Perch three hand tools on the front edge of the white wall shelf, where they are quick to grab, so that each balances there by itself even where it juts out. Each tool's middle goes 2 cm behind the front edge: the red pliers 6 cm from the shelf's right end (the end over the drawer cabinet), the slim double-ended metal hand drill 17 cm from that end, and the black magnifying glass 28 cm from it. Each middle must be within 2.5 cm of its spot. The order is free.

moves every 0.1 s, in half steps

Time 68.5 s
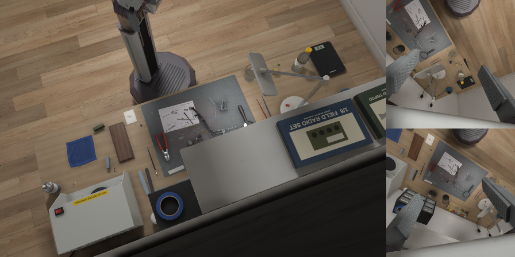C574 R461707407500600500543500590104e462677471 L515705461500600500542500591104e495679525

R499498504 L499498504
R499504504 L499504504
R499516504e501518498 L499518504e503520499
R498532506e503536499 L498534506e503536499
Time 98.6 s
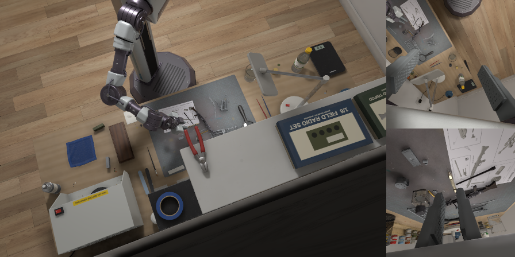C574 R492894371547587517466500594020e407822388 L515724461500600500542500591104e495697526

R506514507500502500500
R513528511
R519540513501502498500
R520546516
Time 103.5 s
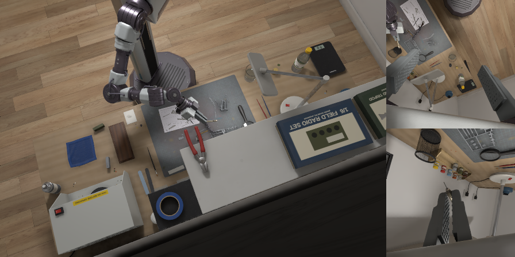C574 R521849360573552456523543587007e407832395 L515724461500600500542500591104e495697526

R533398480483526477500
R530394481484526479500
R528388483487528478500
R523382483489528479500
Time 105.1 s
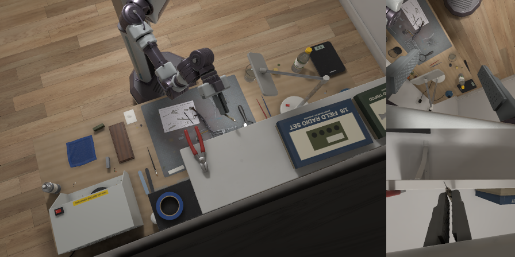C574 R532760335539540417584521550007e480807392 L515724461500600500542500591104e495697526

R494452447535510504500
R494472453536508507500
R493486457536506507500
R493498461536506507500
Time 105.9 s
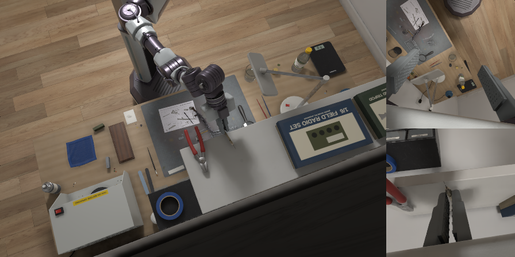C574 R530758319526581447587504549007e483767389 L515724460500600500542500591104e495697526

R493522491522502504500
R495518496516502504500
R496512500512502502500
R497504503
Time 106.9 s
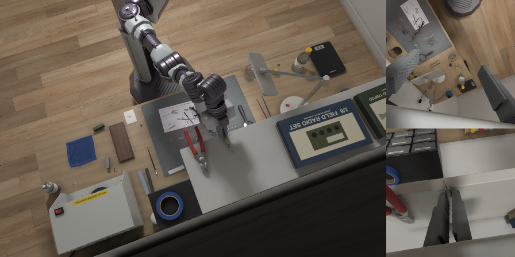C574 R529762317524587456588500548007e480759389 L515724460500600500542500591104e495697526

hold
hold
R497500507
R497502507
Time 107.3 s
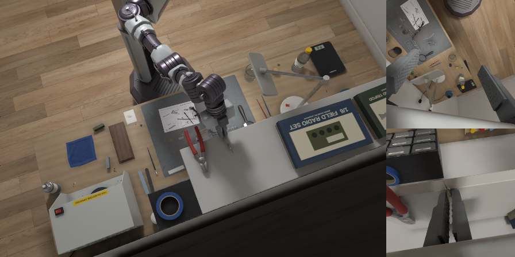C574 R529763318524587456588500548007e480759389 L515724461500600500542500591104e495697526

R499506508
R499506508
R497508507
R498498506
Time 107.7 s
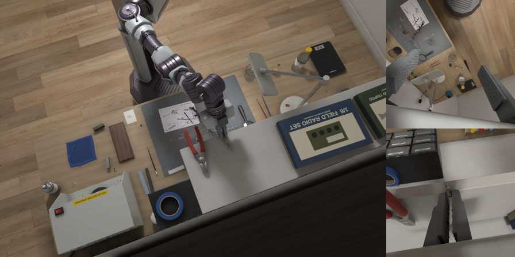C574 R529763318524586456588500548007e481762389 L515724461500600500542500591104e495697526

hold
hold
hold
hold
hold
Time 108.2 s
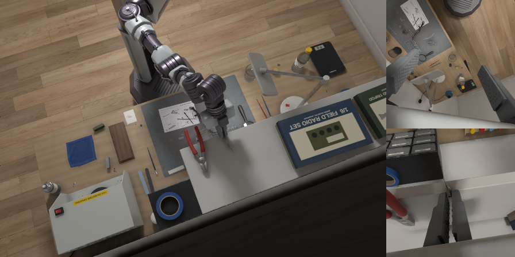C574 R529763318524587456588500548007e481761389 L515724460500600500542500591104e495697526

R498498506500500500515
hold
hold
hold
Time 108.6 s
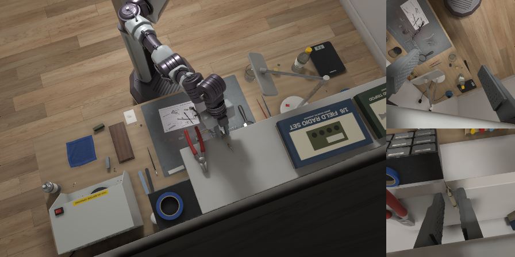C574 R529763318524587456588500548022e481761389 L515724461500600500542500591104e495697526

hold
R496496505
R498494506498498499500
R498486506494498498500
R498478506488500493500
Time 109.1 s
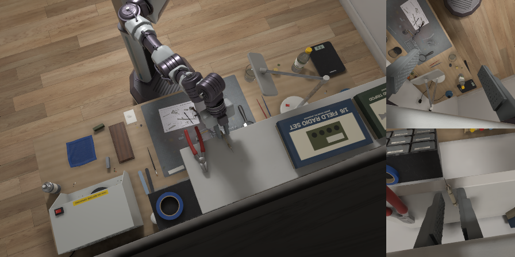C574 R529762318525585454587500549022e481761389 L515724460500600500542500591104e495697526

R497466507481500489500
R495456513475500486500
R490454520471500485500
R485456529468502484500
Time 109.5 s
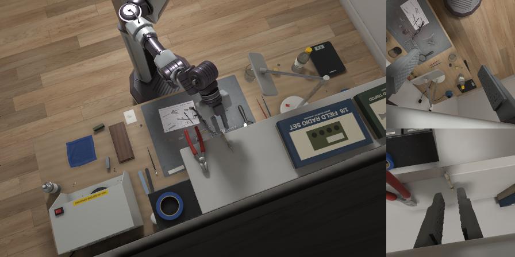C574 R528753320533572439587500548022e483771389 L515724461500600500542500591104e495697526

R481462534468504482500
R477468538468504482500
R476472542470504484500
R476474542473506486500
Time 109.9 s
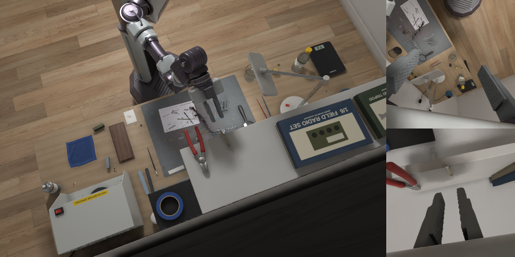C574 R523747328539552424589500546022e484785390 L515724461500600500542500591104e495697526

R479476539477504487500
R483480534480504490500
R486486525486502493500
R492490516491502497500
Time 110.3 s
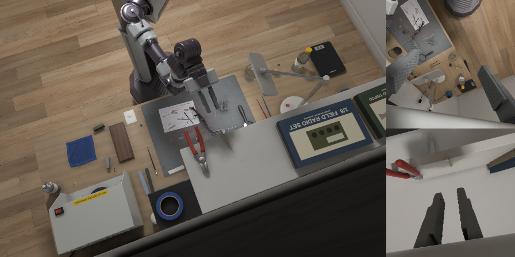C574 R520744334540538417590500544022e483793390 L515724461500600500542500591104e495697526

R495494509
R498496506
hold
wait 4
R499496502
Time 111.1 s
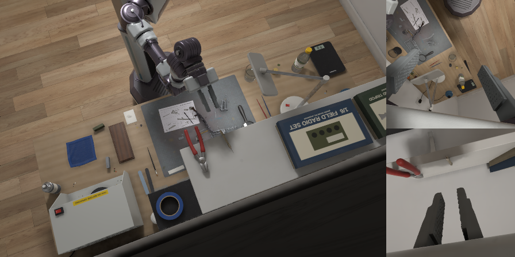C574 R520743335540538416590500543022e483793390 L515724461500600500542500591104e495697526

hold
hold
R498500506498500499516
R501510515495498496500
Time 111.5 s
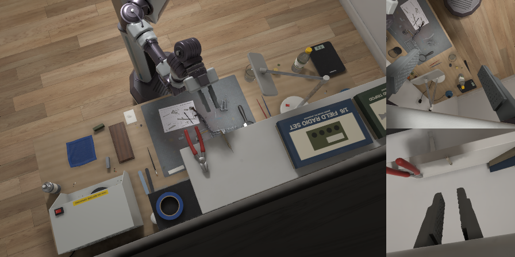C574 R520743334540538416590500543022e483793390 L515724461500600500542500591104e495697526

R507524528490498492500
R519544541489498489500
R529564549491496490500
R535582549498496495500
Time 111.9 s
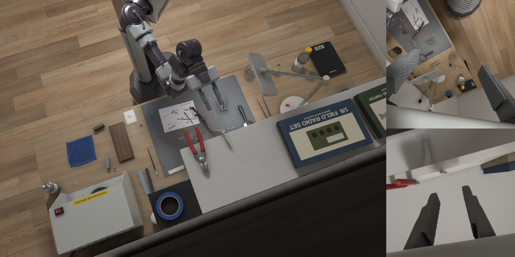C574 R524753342544529415589497545038e480807392 L515724461500600500542500591104e495697526

R539592549503496499500e481574523
R543594546506496502500
R543596544509496503500
R542600543511496504500
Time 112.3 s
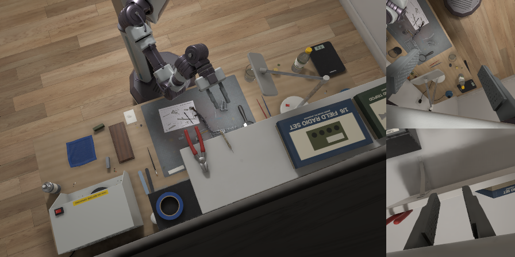C574 R533773351546532417588496547038e475821396 L515724461500600500542500591104e495697526

R542600543513496505500
R540600543513496505500
R539602544514496507500
R537600544514496507500
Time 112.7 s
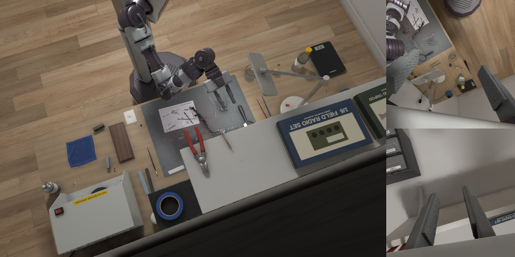C574 R542795359546542422587495549038e471830400 L515724461500600500542500591104e495697526

R536600546515496506500
R534600547515498506500
R533602549515498506500
R531600550512498507500
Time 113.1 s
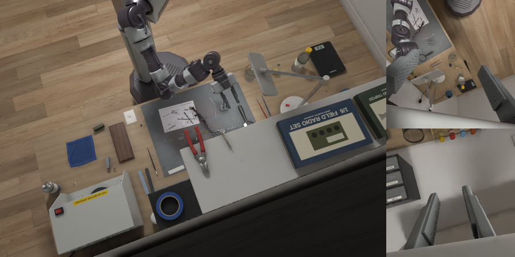C574 R549817368546552428587493550038e468836403 L515724461500600500542500591104e495697526

R530602552512498507500
R528600551512498507500
R525598552515498506500
R525598554515500506500
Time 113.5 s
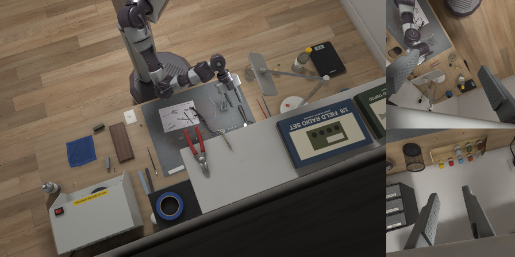C574 R556839378543560433586493550038e466839406 L515724461500600500542500591104e495697525

R526600557512500507500
R525600554510502508500
R525598552511504506500
R528598551512506507500
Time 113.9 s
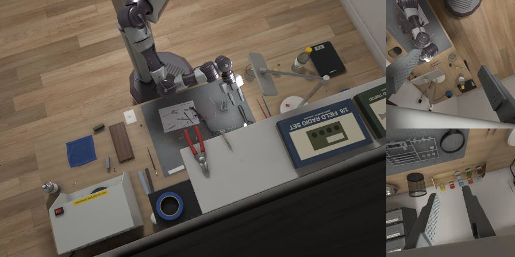C574 R562861389539568438588493547038e469840408 L515724461500600500542500591104e495697525

R529596547510508508500
R530594539507510509500
R530588528505512510500
R525576514504512508500
